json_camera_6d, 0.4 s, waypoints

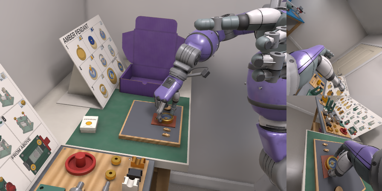R 81 71 926, -4 87 48, -73 30 -61, 30, tips 15 16 125, 16 77 125, 6 45 62, -10 43 56. L 103 -72 313, -94 14 -32, -35 -44 83, 96, tips 15 12 123, 21 -106 124, 4 -106 125, -13 -107 122. Base. Camera 540, 5 -88 -48
{"right": {"position": [0.081, 0.071, 0.926], "rotation": [0.678, 0.379, -0.630, -0.734, 0.303, -0.608], "gripper": 0.030, "thumb": [0.015, 0.016, 0.125], "index": [0.016, 0.077, 0.125], "middle": [0.006, 0.045, 0.062], "ring": [-0.010, 0.043, 0.056]}, "left": {"position": [0.103, -0.072, 0.313], "rotation": [0.021, -0.889, -0.457, -0.346, -0.435, 0.831], "gripper": 0.096, "thumb": [0.015, 0.012, 0.123], "index": [0.021, -0.106, 0.124], "middle": [0.004, -0.106, 0.125], "ring": [-0.013, -0.107, 0.122]}, "base": [0.000, 0.000, 0.000]}

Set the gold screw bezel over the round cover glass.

{"right": {"position": [0.079, 0.072, 0.927], "rotation": [-0.124, 0.468, -0.875, -0.991, -0.102, 0.086], "gripper": 0.015, "thumb": [0.016, 0.028, 0.123], "index": [0.016, 0.065, 0.123], "middle": [0.006, 0.045, 0.062], "ring": [-0.010, 0.042, 0.056]}, "left": {"position": [0.103, -0.072, 0.313], "rotation": [0.020, -0.889, -0.457, -0.346, -0.435, 0.831], "gripper": 0.096, "thumb": [0.015, 0.012, 0.123], "index": [0.021, -0.106, 0.124], "middle": [0.004, -0.106, 0.125], "ring": [-0.013, -0.107, 0.122]}, "base": [0.000, 0.000, 0.000]}
